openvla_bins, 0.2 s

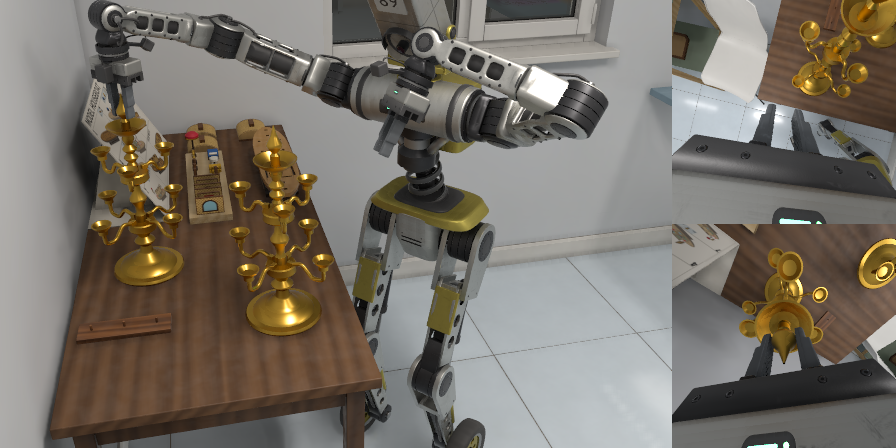R -476 -252 1551, 1 87 49, 86 25 -45, 31. L 91 -146 1336, -41 88 23, -24 -35 91, 24. Base. Camera 1743, -1 -87 -50

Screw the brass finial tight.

128 128 128 127 59 89 95 128 128 128 128 128 128 55 128 128 128
